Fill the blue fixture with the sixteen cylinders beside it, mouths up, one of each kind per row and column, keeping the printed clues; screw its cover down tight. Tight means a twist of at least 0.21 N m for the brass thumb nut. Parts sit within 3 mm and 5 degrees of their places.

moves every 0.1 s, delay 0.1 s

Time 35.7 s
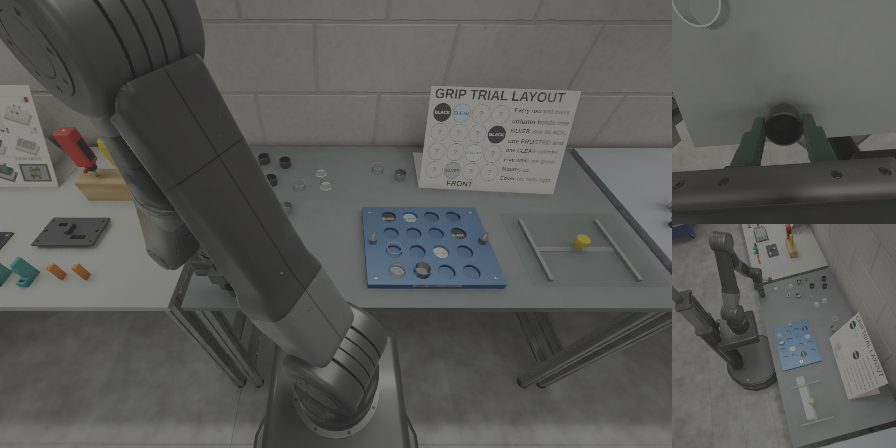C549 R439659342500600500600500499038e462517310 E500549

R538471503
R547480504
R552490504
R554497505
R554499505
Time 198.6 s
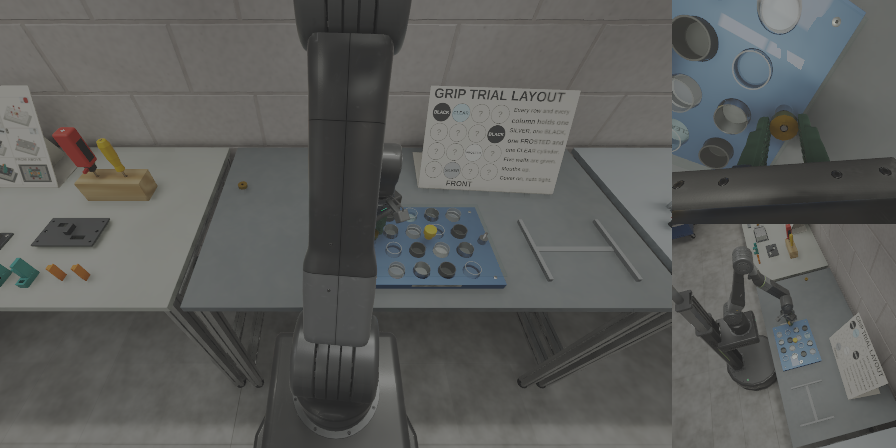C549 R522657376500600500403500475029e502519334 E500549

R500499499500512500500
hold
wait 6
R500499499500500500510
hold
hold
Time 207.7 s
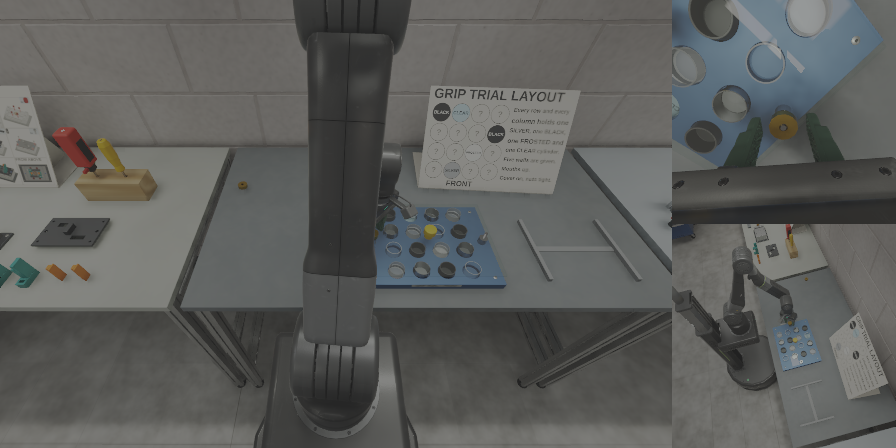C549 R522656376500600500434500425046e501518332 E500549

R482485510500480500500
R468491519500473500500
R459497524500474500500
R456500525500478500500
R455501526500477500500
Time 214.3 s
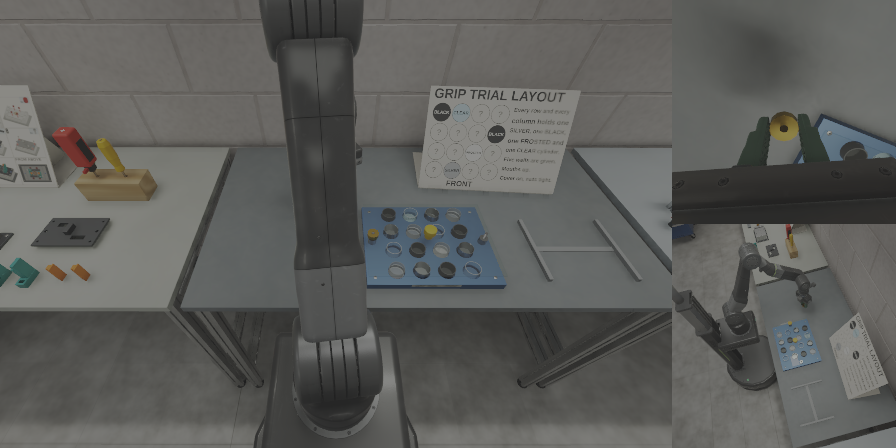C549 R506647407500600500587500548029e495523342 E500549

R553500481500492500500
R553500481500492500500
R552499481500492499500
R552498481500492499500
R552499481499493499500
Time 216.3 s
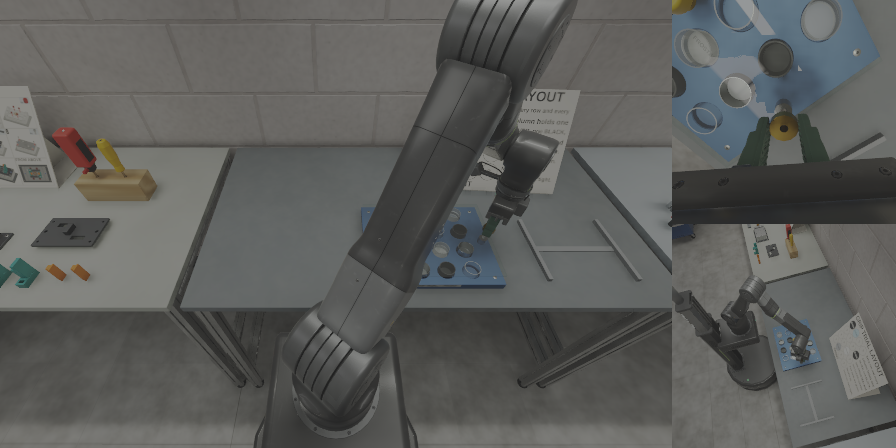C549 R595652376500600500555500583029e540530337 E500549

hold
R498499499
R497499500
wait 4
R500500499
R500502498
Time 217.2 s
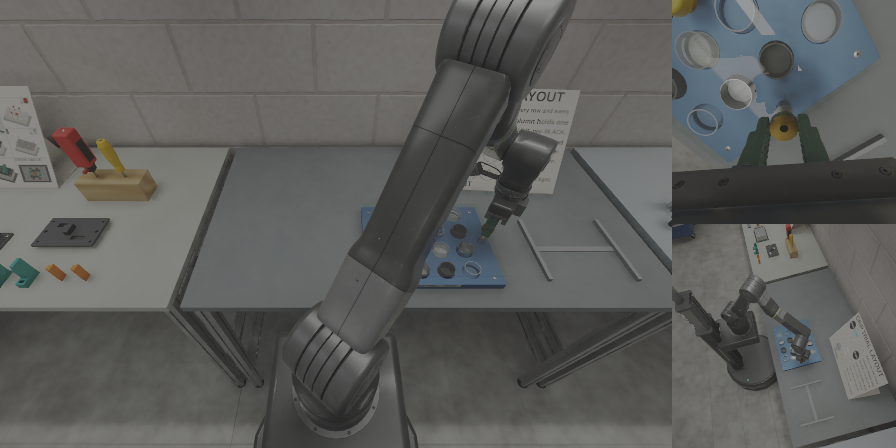C549 R595652376500600500555500583029e540530337 E500549

R500504498
R499505499
R499505500
R499505499
R499505499
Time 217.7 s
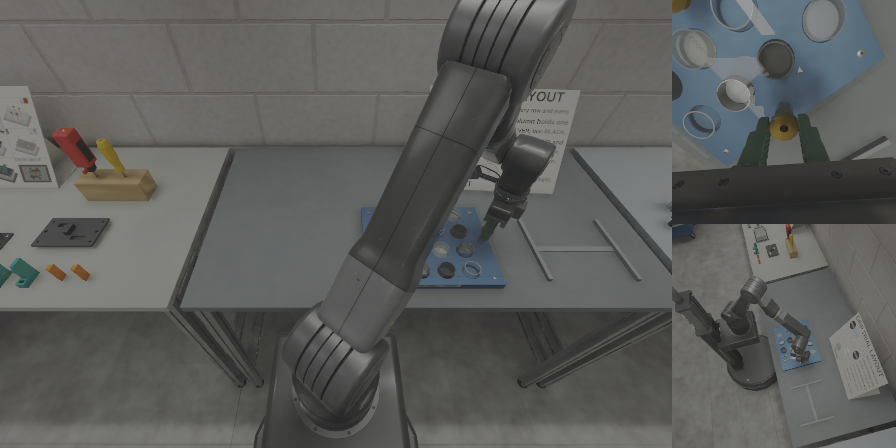C549 R595656376500600500555500583029e541531338 E500549

R499503499
R499501499
R499499499
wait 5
R499499499500523500500
R499499499500546500500
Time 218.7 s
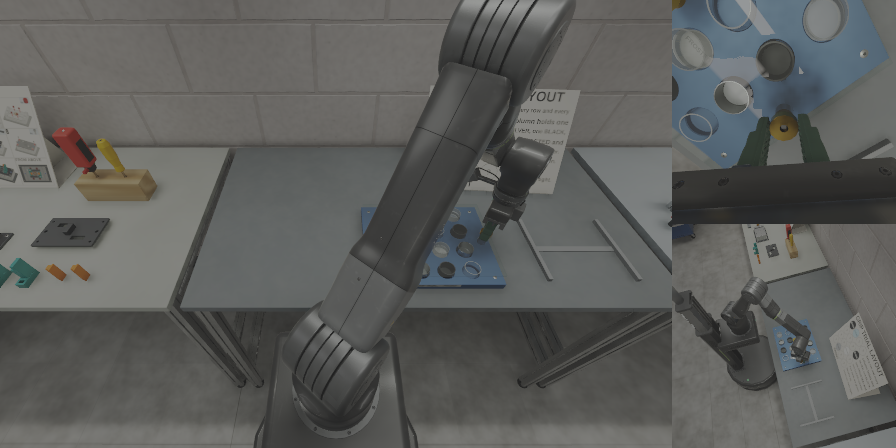C549 R595656376500600500559500581029e541532339 E500549

R499499499500555500500
R499499499500556500500
R499499499500556500500
R499499499500555500500
R499499499500555500500
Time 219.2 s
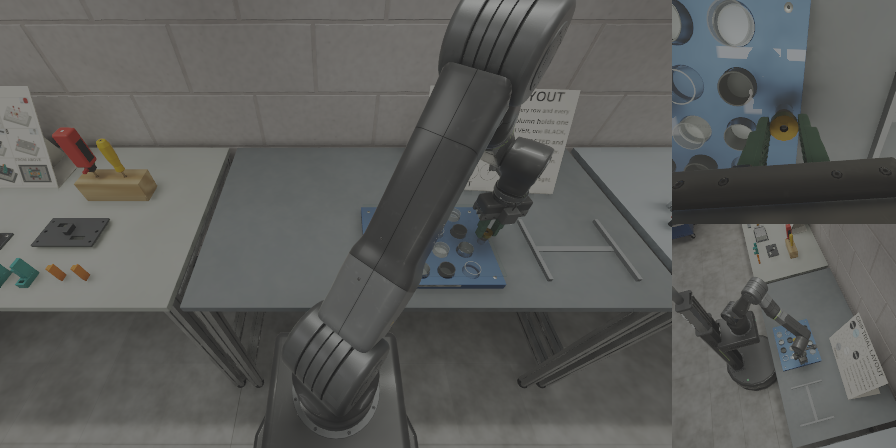C549 R595656376500600500600500492029e541532339 E500549

R499499499500556500500
R499499499500556500500
R499499499500555500500
R499499499500555500500
R499499499500556500500
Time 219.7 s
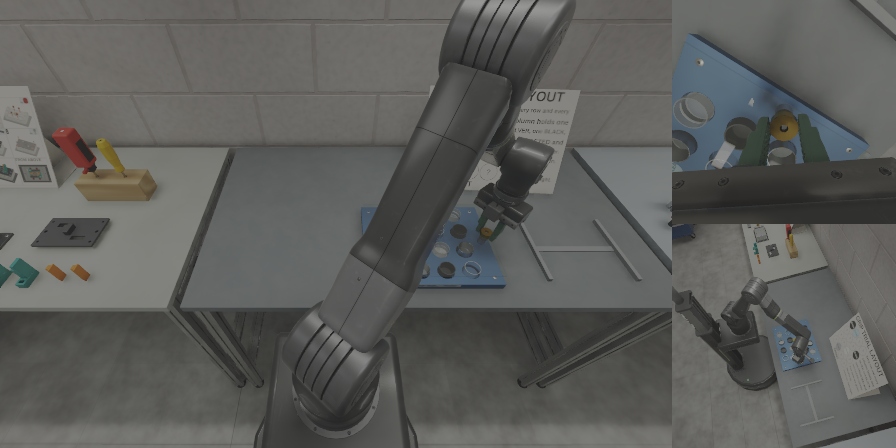C549 R595656376500600500543500410029e541532339 E500549

R499499499500556500500
R499499499500556500500
R499499499500556500500
R499499499500555500500
R499499499500555500500
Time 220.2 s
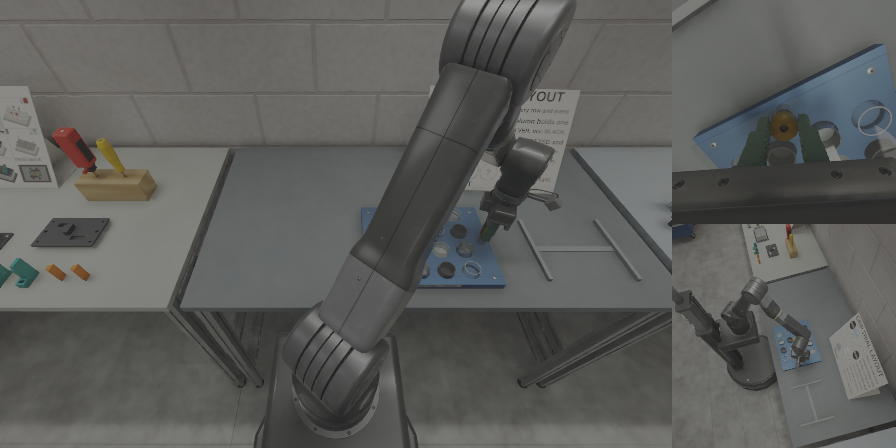C549 R595656376500600500443500417029e541532339 E500549

R499499499500556500500
R499499499500556500500
R499499499500556500500
R499499499500555500500
R499499499500552500500
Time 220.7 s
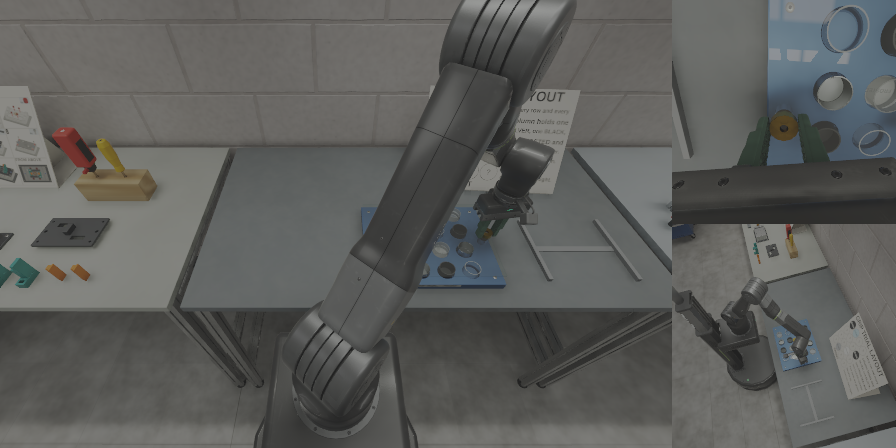C549 R595657376500600500400500507029e541532339 E500549

R499499499500533500500
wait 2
R499499499500500500500
hold
R499499499500500500510
hold
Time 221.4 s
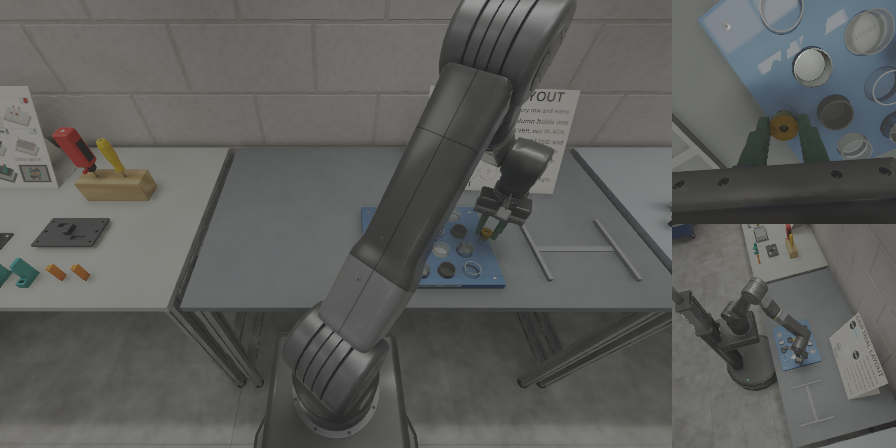C549 R595657376500600500411500545029e541532339 E500549

hold
hold
R499499499500496500500
R499499500500476500500
R499499500500454500500
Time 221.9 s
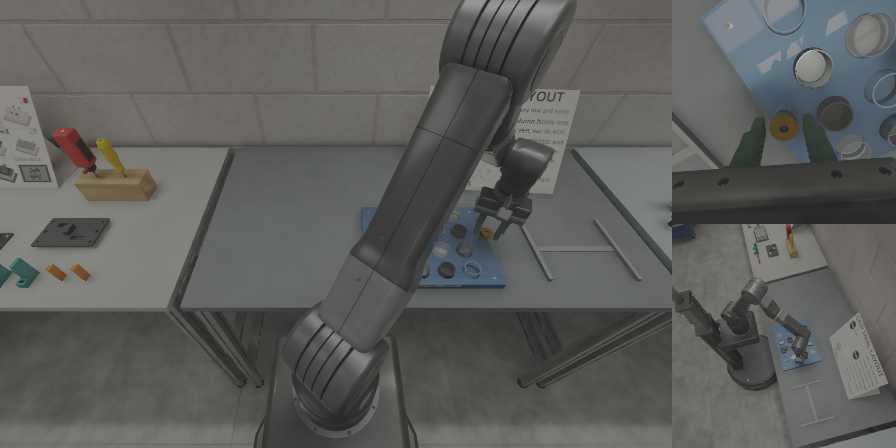C549 R595656376500600500402500522039e541532339 E500549

R499499499500443500500
R499499499500441500500
R499499499500441500500
R499499499500441500500
R499499499500441500500
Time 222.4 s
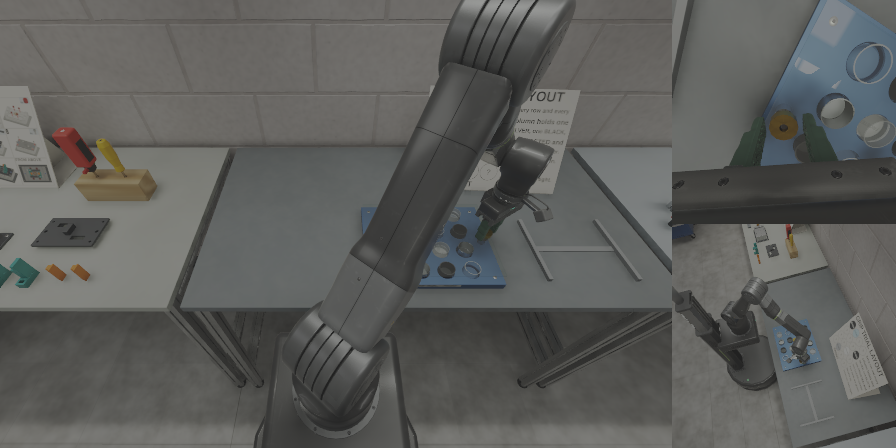C549 R595656376500600500428500430039e541532339 E500549

R499499499500441500500
R499500499500441500500
R499499499500441500500
R499499499500441500500
R499499499500441500500
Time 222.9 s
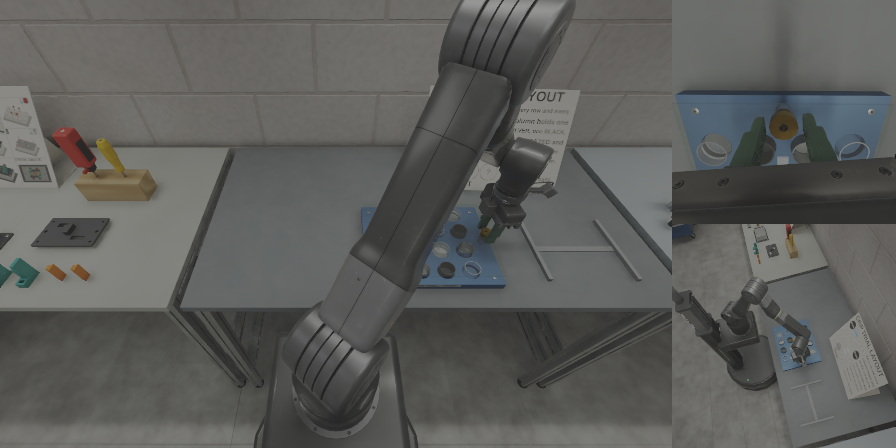C549 R595656376500600500531500405039e541532339 E500549

R500499500500441500500
R500499500500441500500
R499499499500441500500
R499499499500441500500
R499499499500441500500
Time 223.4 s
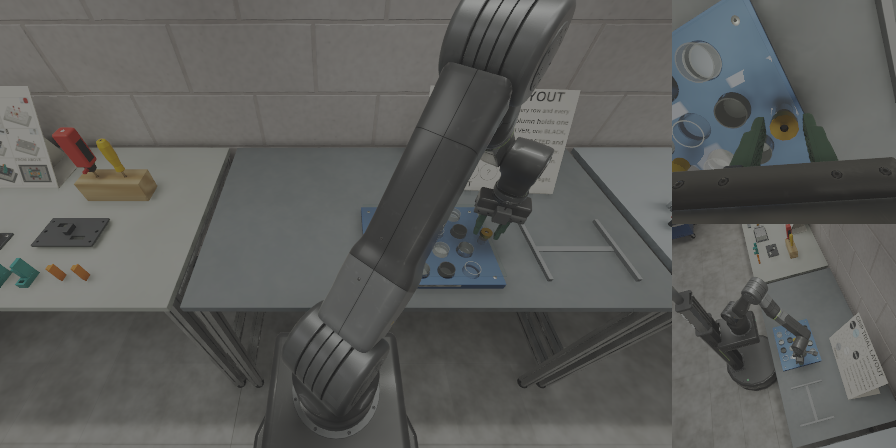C549 R595656376500600500600500496039e541532339 E500549

R499500499500441500500
R499500499500441500500
R499499499500441500500
R499499499500441500500
R499499499500441500500
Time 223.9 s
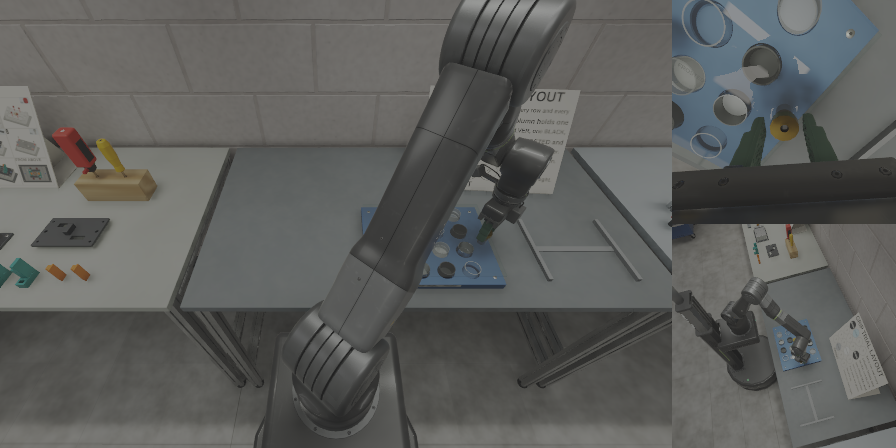C549 R595657376500600500557500582039e541532339 E500549

R499499499500441500500
R499499500501441500500
R499499500501441500500
R500499499500446500500
R499499499500466500500
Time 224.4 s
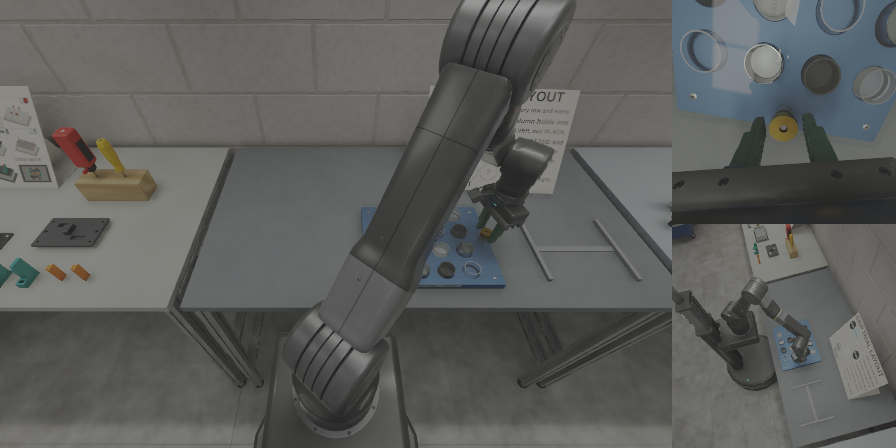C549 R595657376500600500449500586039e541532339 E500549

R499499499
R499499499500498499500
hold
hold
R499499499500500500461
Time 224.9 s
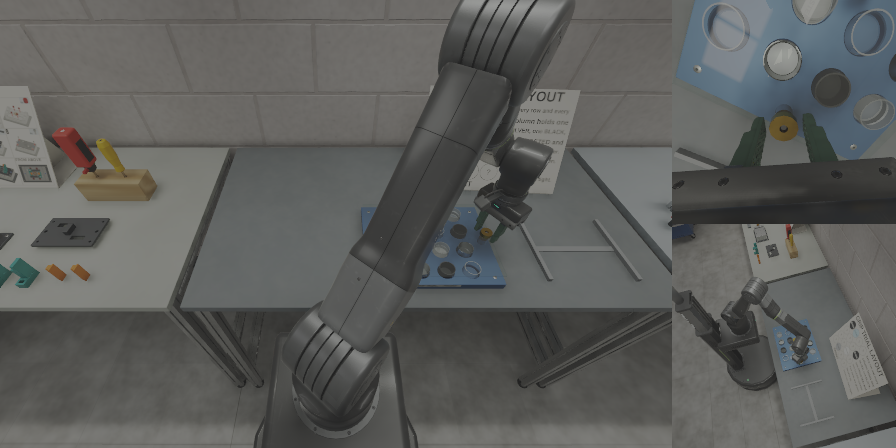C549 R595657376500600500445500584039e541532339 E500549

hold
hold
hold
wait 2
R499499500501504500500
R499499500501525500500
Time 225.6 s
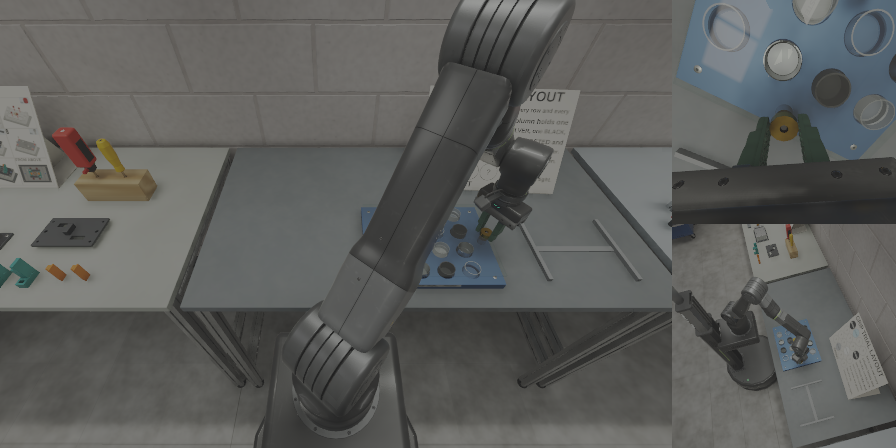C549 R595657376500600500447500585029e541532339 E500549

R500499500500547500500
R500499499500557500500
R500499499500559500500
R500499499500559500500
R499499499500559500500
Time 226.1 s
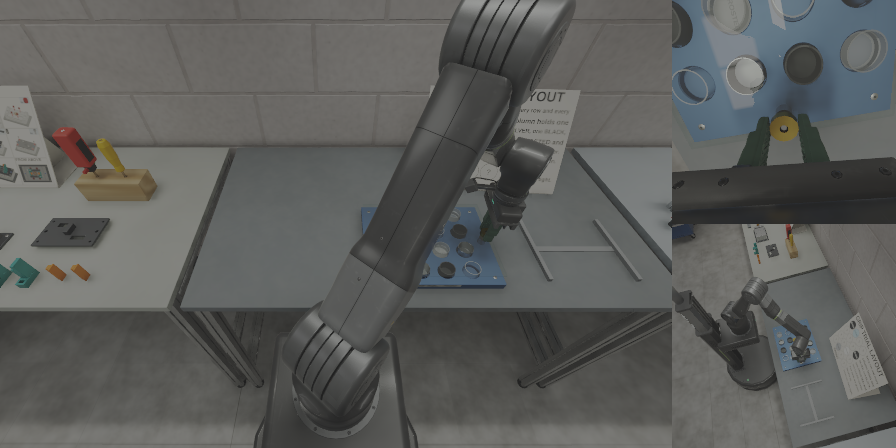C549 R595657376500600500533500595029e541532339 E500549

R499499499500559500500
R499499499500559499500
R499499499500559500500
R499499498500559500500
R499499498500559500500
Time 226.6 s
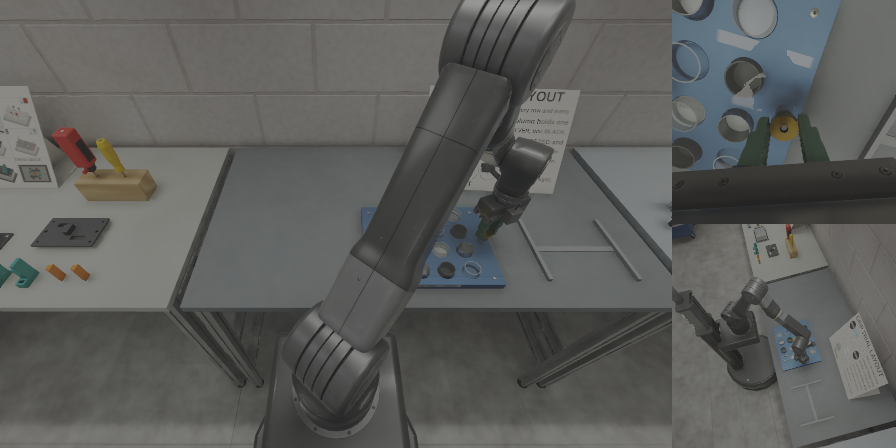C549 R595657376500600500600500502029e541532339 E500549

R499499498500559500500
R499499498500559500500
R499499498500559500500
R498499498500559500500
R498499499500559500500
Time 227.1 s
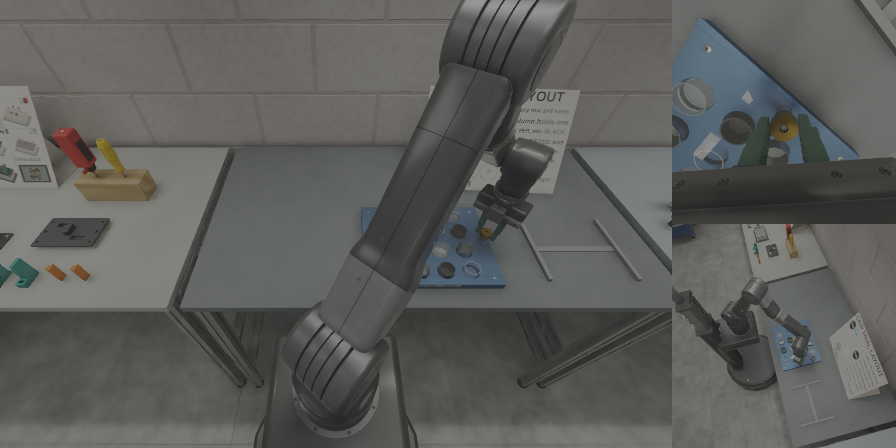C549 R595657376500600500547500412029e541532339 E500549

R498499499500559500500
R498499499500559500500
R498499499500559500500
R498499499500559500500
R498499499500559500500
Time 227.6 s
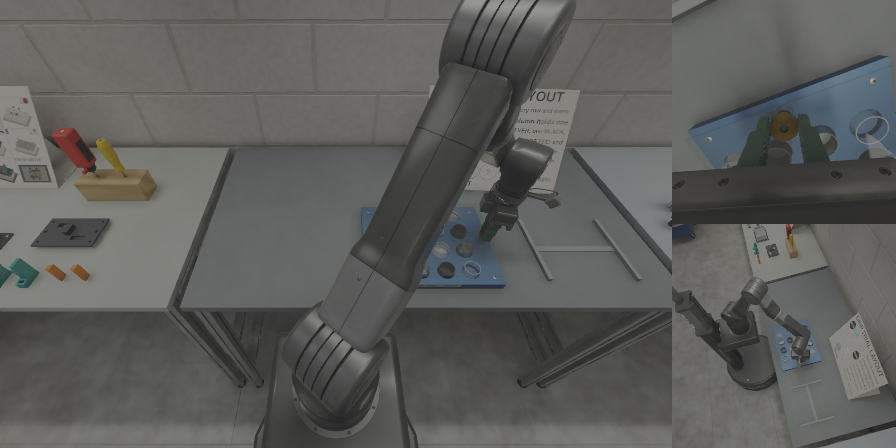C549 R595657376500600500451500413029e541532339 E500549

R498499499500559500500
R498499500500559500500
R498499500500559500500
R499499500500559500500
R499499500500555500500
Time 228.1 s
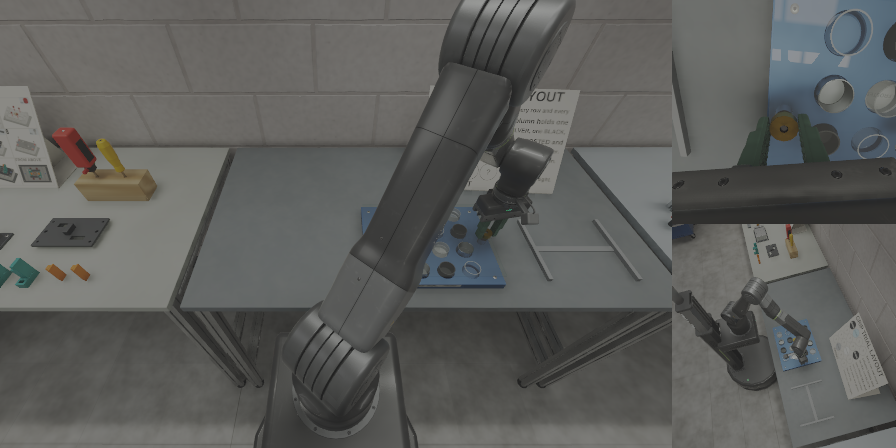C549 R595657376500600500401500516029e541532339 E500549

R499499500500535500500
R499499500501513500500
hold
hold
R499499500500500500510
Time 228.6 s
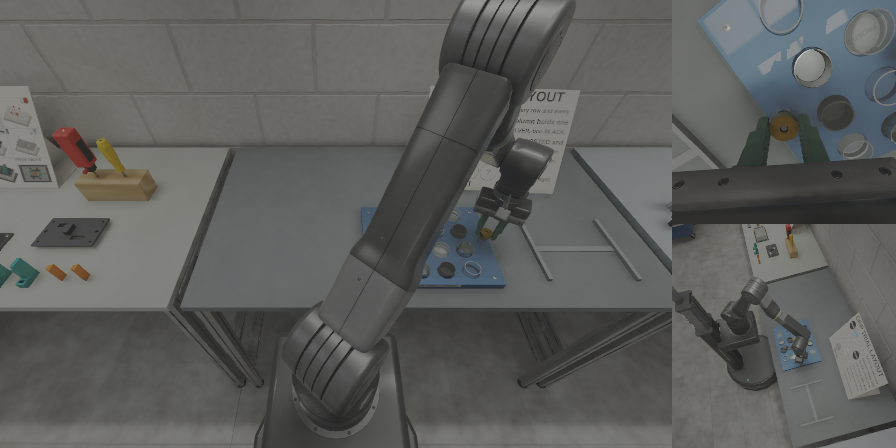C549 R595657376500600500411500546029e541532339 E500549

hold
hold
hold
hold
hold
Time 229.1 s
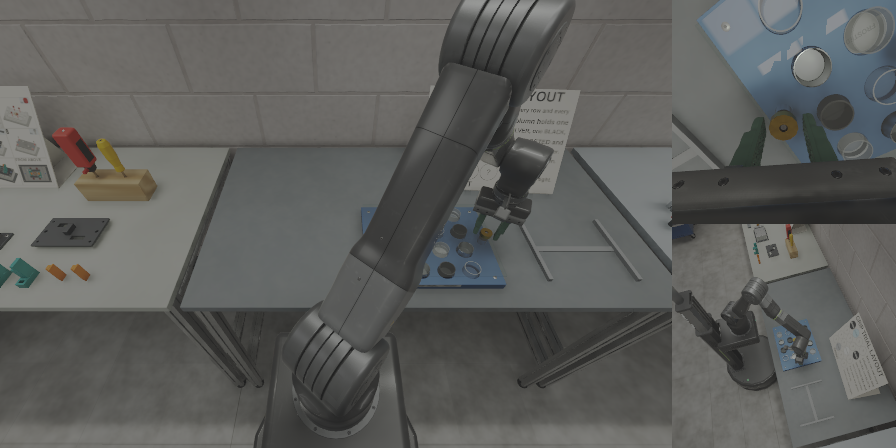C549 R595657376500600500411500546039e541532339 E500549

R499499499500495500500
R499499499500475500500
R499500499500454500500
R499500499500443500500
R499499499500441500500
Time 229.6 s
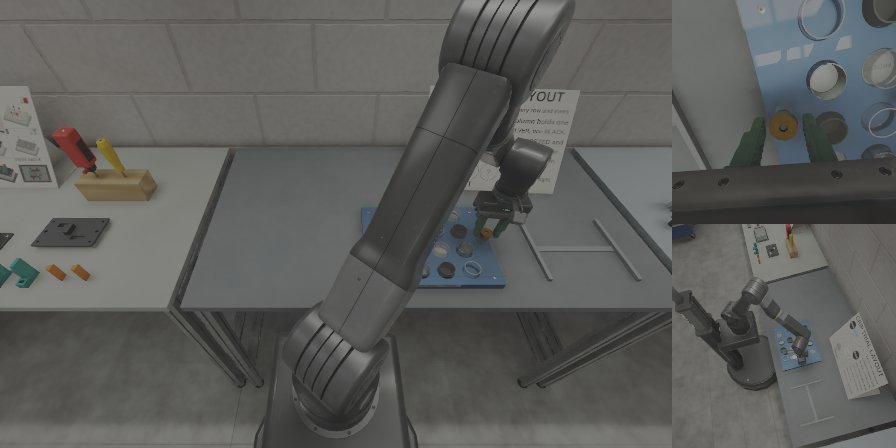C549 R595657376500600500402500478039e541532339 E500549

R499499499500441500500
R499499499500441500500
R499499499500441500500
R500499499500441500500
R500499499500441500500
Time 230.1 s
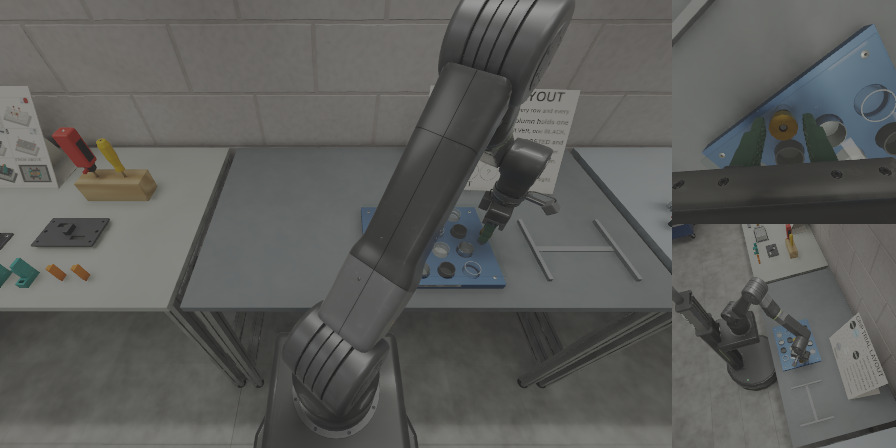C549 R595657376500600500476500403039e541532339 E500549

R499499499500441500500
R499499500500441500500
R499499500500441500500
R499499499500441500500
R499499499500441500500
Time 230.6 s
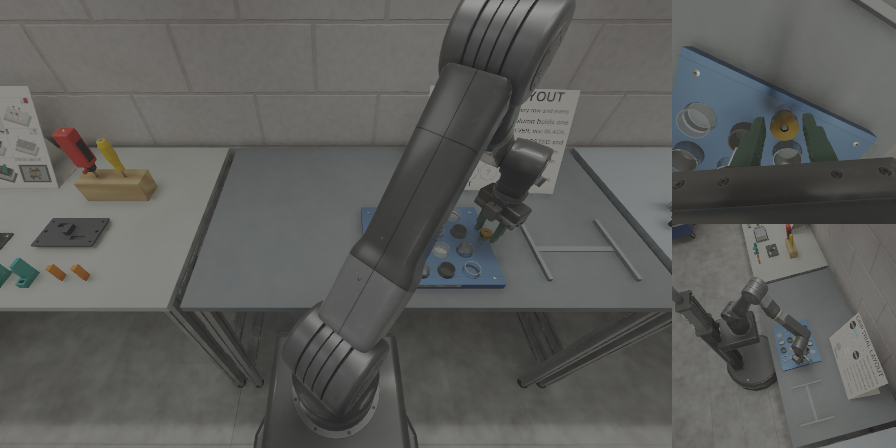C549 R595657376500600500569500427039e541532339 E500549

R499499499500441500500
R499499499500441500500
R499499499500441500500
R499499499500441500500
R499500499500441500500
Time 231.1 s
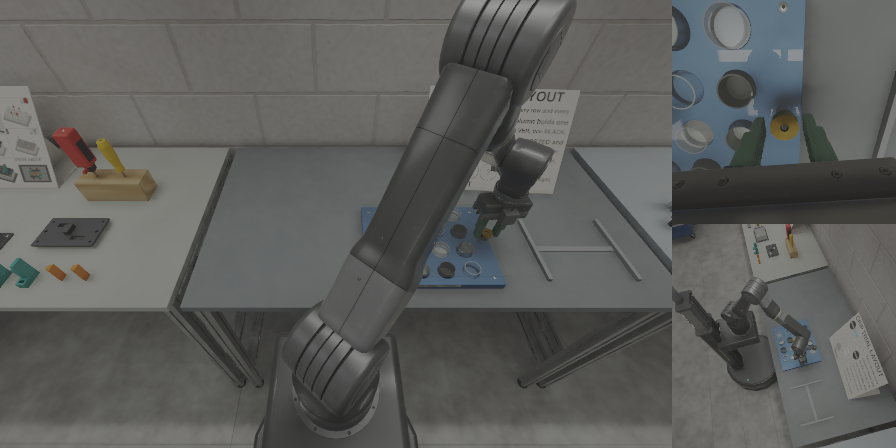C549 R595657376500600500596500529039e541532339 E500549

R499500499500441500500
R499499499500441499500
R499499499500441499500
R499499500500442500500
R500499500500442500500
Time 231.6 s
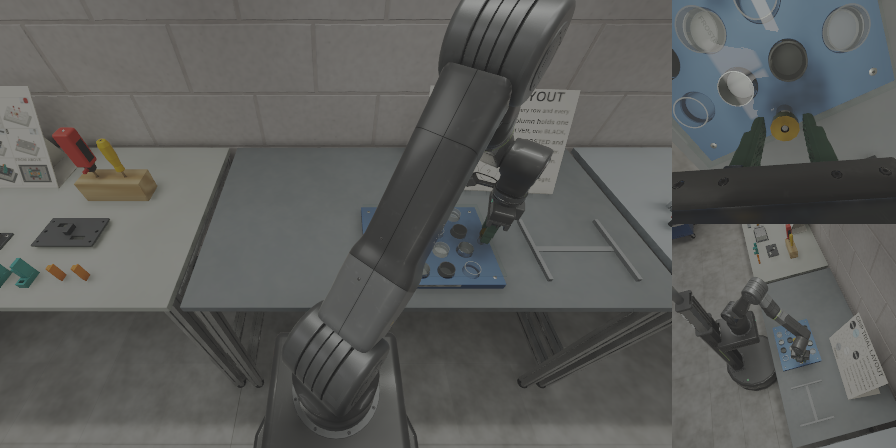C549 R595657376500600500517500599039e541532339 E500549

R500499499500441500500
R499499499500445500500
R499499499500465500500
hold
hold
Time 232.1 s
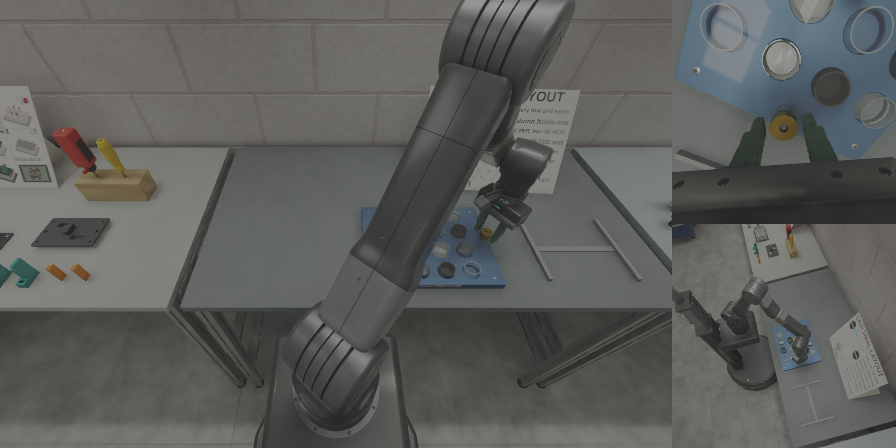C549 R595657376500600500445500584039e541532339 E500549

hold
R499499499501500500461
hold
R499499499500500500500
hold
hold
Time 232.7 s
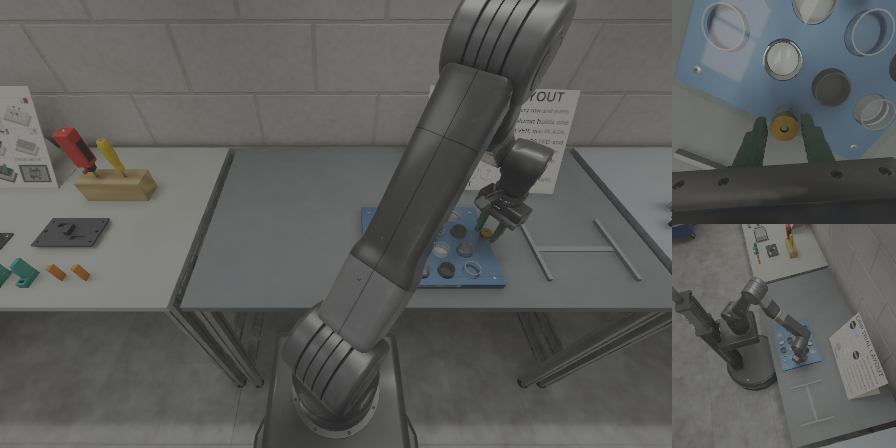C549 R595657376500600500445500584029e541532339 E500549

hold
R499499499500513500500
R499499499500537500500
R499499499500553500500
R499499499500558500500
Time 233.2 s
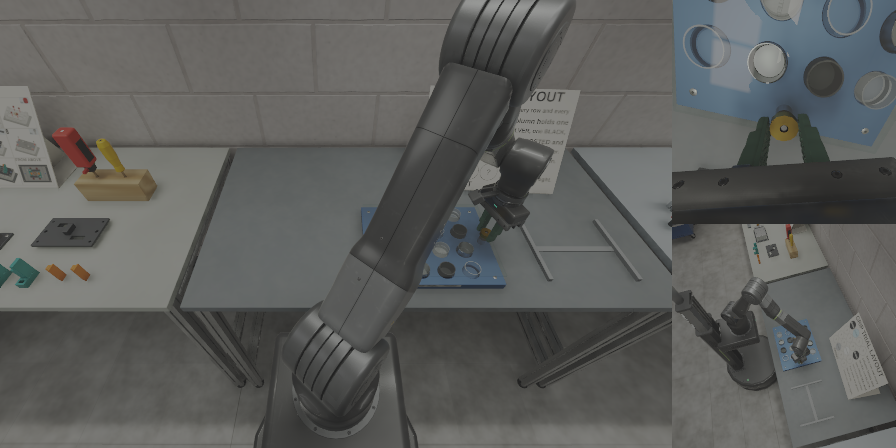C549 R595657376500600500489500599029e541532339 E500549

R499499499500559500500
R499499499500559500500
R499499499500559500500
R499499499500559500500
R499499499500559500500
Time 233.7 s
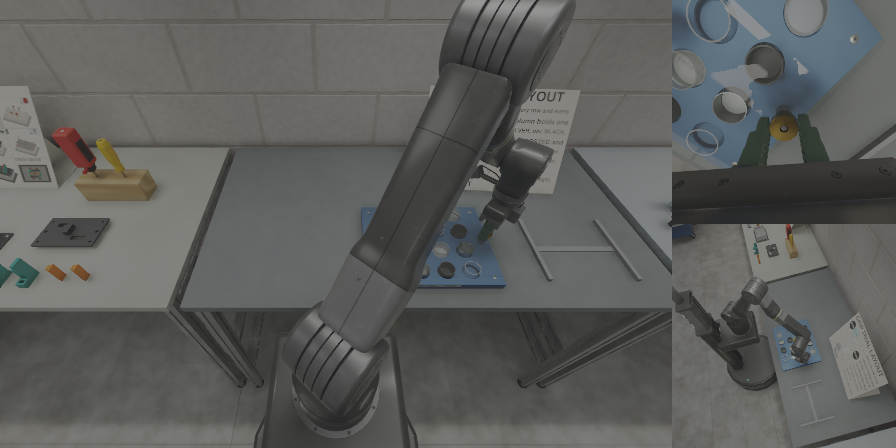C549 R595657376500600500584500555029e541532339 E500549

R499499499500559500500
R499499499500559500500
R499499498500559500500
R499499498500559500500
R499499498500559500500
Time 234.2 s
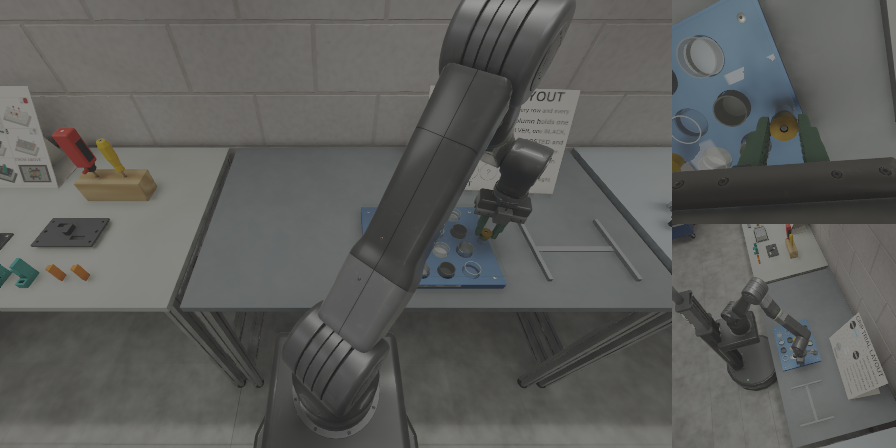C549 R595657376500600500580500440029e541532339 E500549

R499499499500559500500
R498499499500560500500
R498499499500560500500
R498499499500559500500
R498499499500559500500
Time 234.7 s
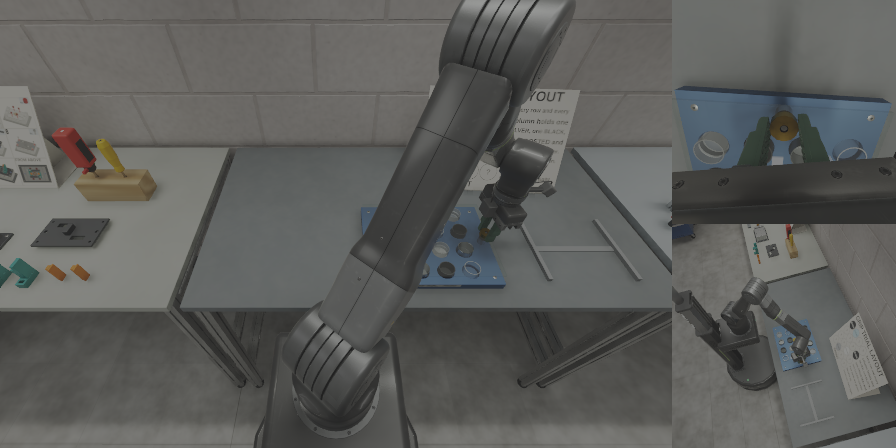C549 R595657376500600500482500402029e541532339 E500549

R498499499500559500500
R498499499500559500500
R498499499500559500500
R498499499500559500500
R499499500500559500500
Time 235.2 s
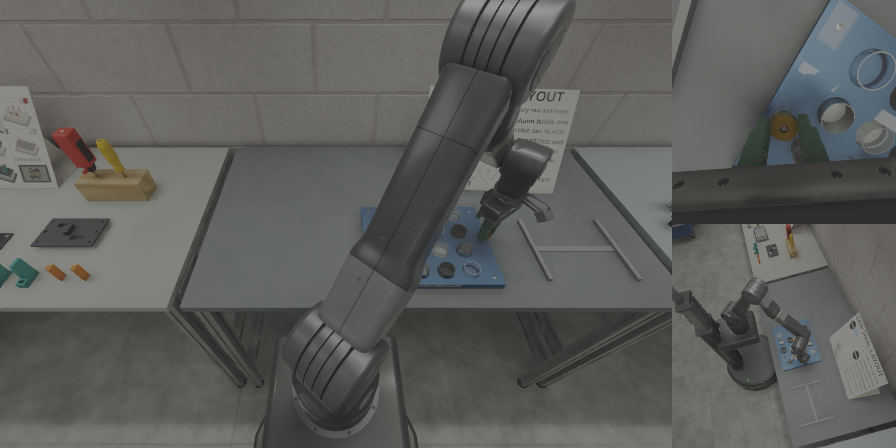C549 R595657376500600500408500462029e541532339 E500549

R499499500500559500500
R499499500500559500500
R499499500500546500500
R499499500500522500500
hold
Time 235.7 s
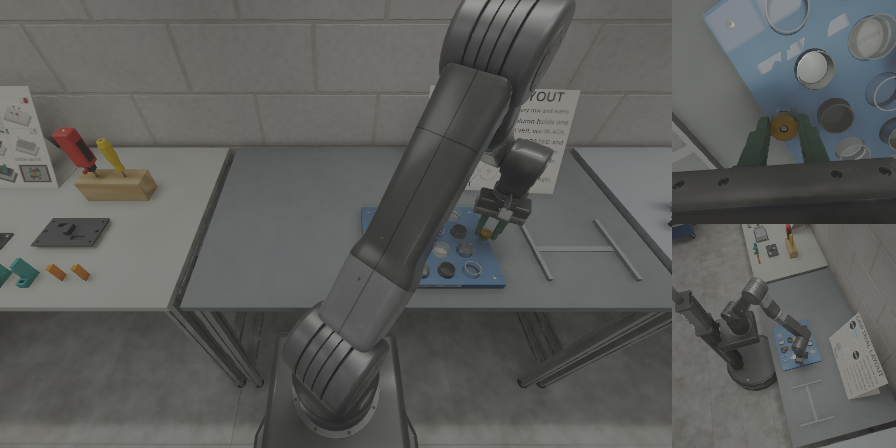C549 R595657376500600500411500545029e542532339 E500549

hold
R499499500501500500510
hold
hold
hold
R499499499500496500500
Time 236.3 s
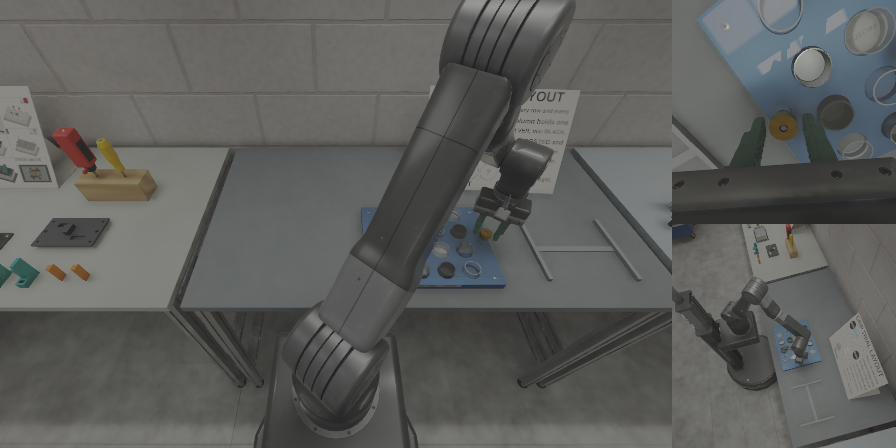C549 R595657376500600500411500545039e541532339 E500549

R499499499500475500500
R499500499500453500500
R499500499500443500500
R499499499500442500500
R499499499500441500500
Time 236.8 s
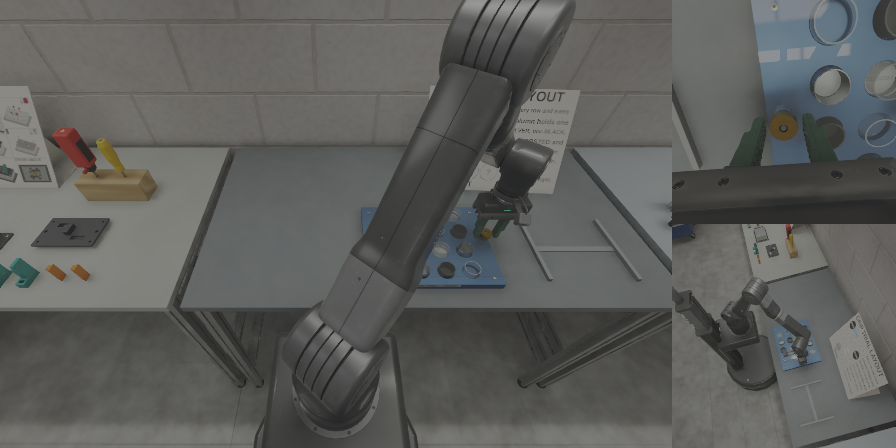C549 R595657376500600500402500478039e542532339 E500549

R499499499500441500500
R499499499500441500500
R499499499500441500500
R499499499500441500500
R499499499500441500500
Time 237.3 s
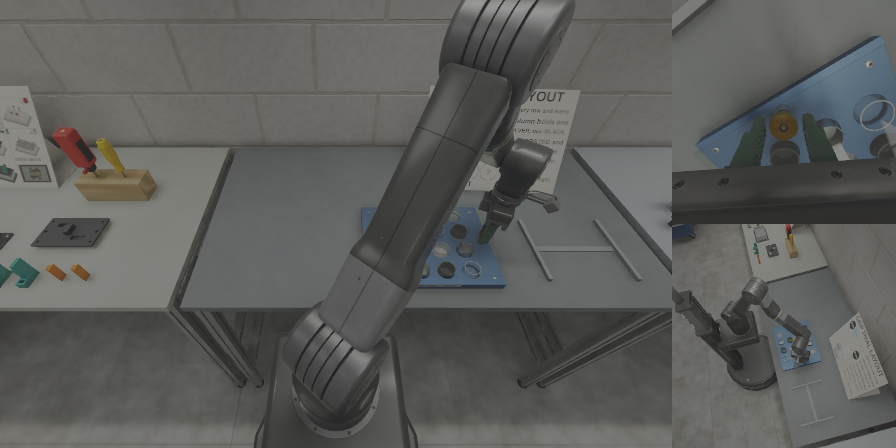C549 R595657376500600500476500403039e541532339 E500549

R500499499500441500500
R500499499500441500500
R499499499500441500500
R499499499500441500500
R499499500500441500500
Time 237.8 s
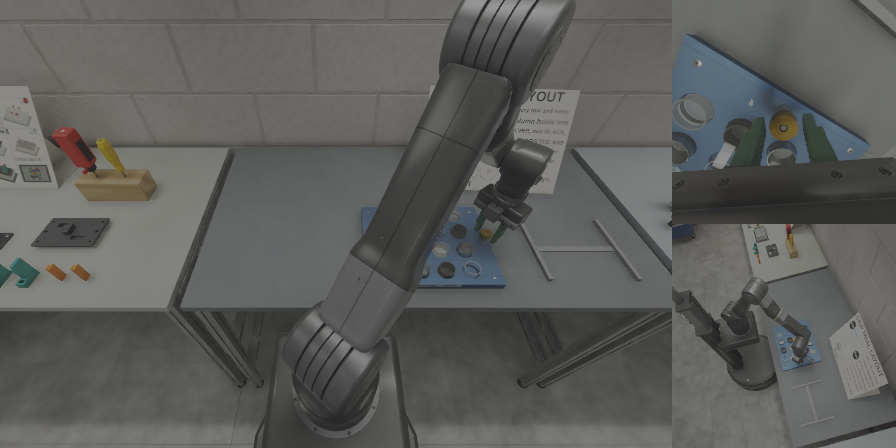C549 R595657376500600500583500444039e541532339 E500549

R499499500500441500500
R499500499500441500500
R499499499500441500500
R499499499500441500500
R499499499500441500500
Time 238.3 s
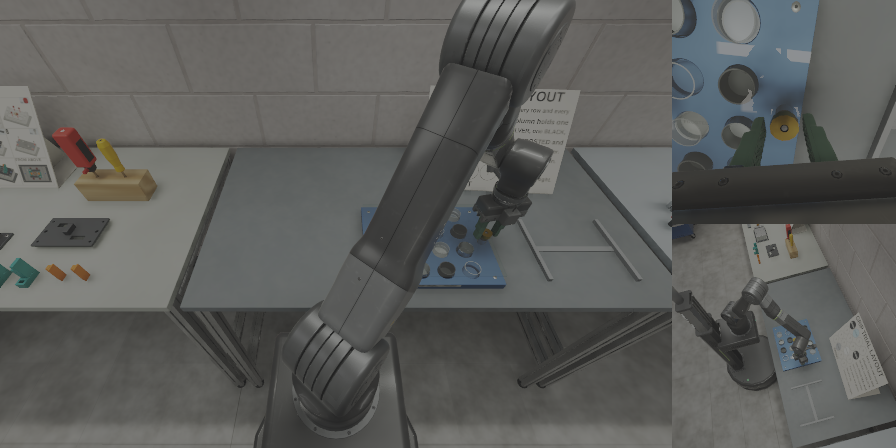C549 R595657376500600500592500539039e541532339 E500549

R499499499500441500500
R499499499500441500500
R499499499500441500500
R499499499500441500500
R499499500501441500500
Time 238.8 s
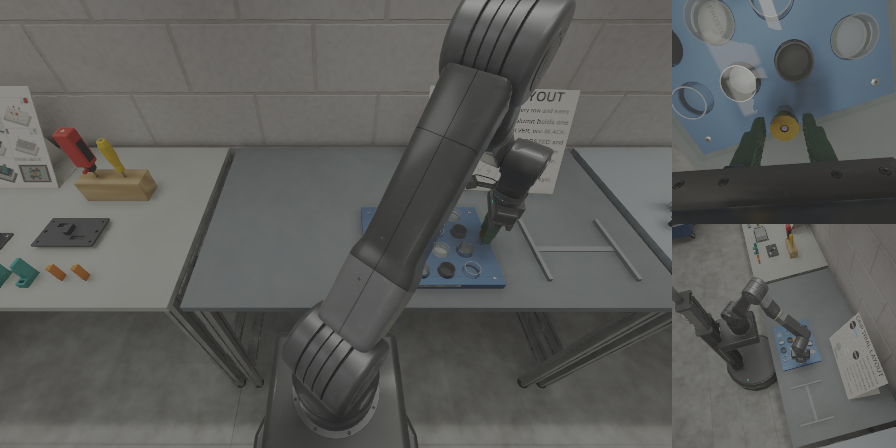C549 R595657376500600500506500600039e541532339 E500549

R499499500501445500500
R500499499500466500500
R500500499500488500500
R499500499
hold
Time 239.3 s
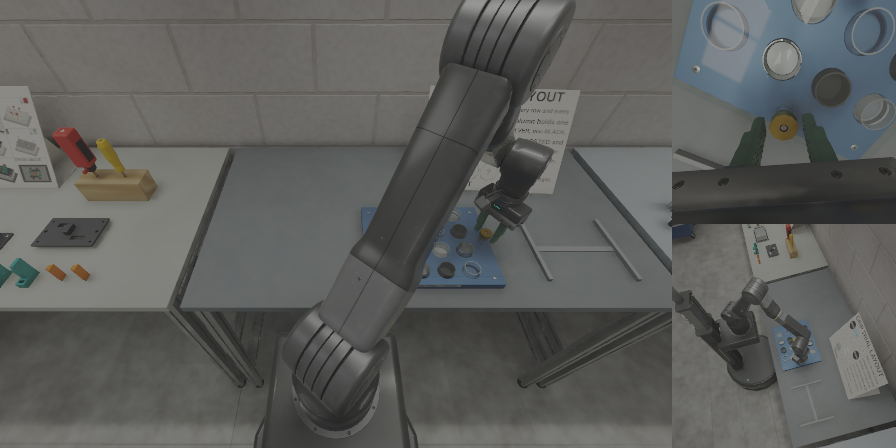C549 R595657376500600500445500583039e542532339 E500549

R499499499500501500461
hold
hold
hold
R499499499500504499500
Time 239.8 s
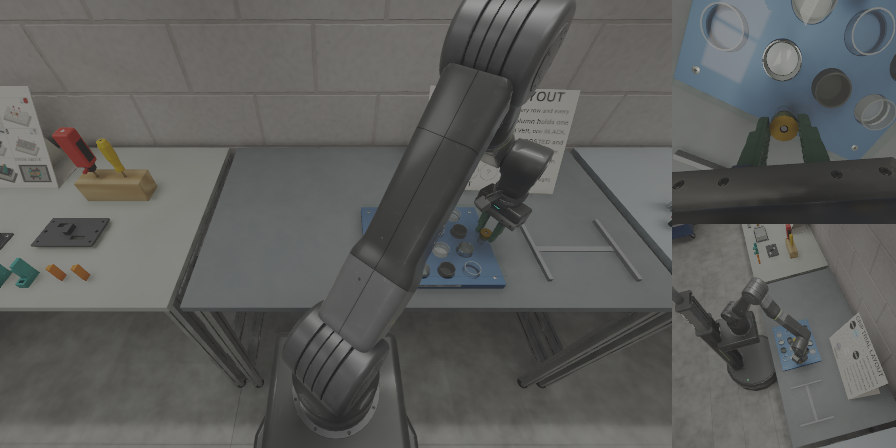C549 R595657376500600500446500584029e542532339 E500549

R499499499500524499500
R499499499500546500500
R499499499500557500500
R499499499500559500500
R499499499500559500500
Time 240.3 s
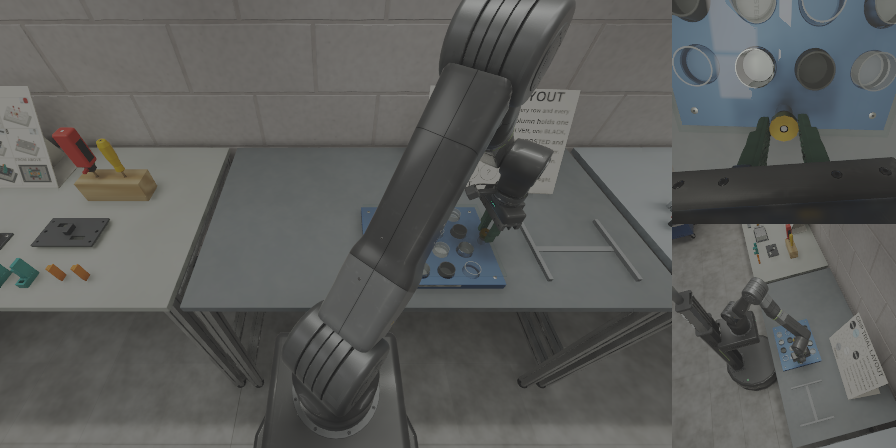C549 R595657376500600500511500599029e541532339 E500549

R499499499500559500500
R499499499500559500500
R499499499500559500500
R499499499500559500500
R499499499500560500500
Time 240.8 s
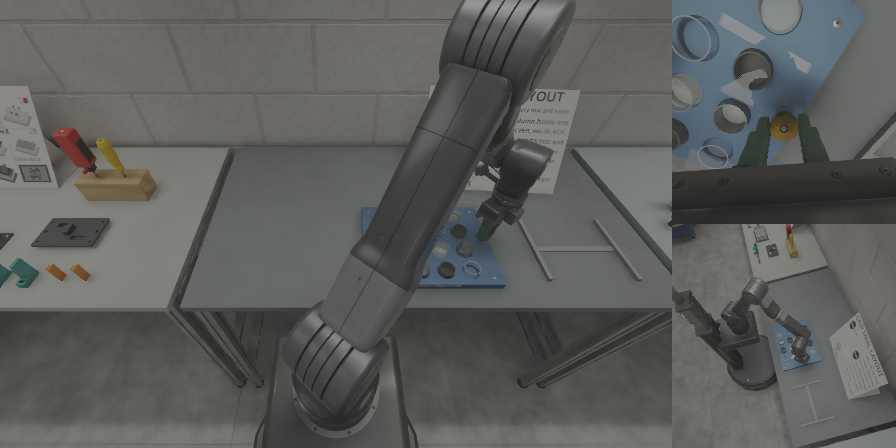C549 R595657376500600500594500535029e541532339 E500549

R499499499500560500500
R499499499500559500500
R499499499500559500500
R499499499500559500500
R499499499500559500500
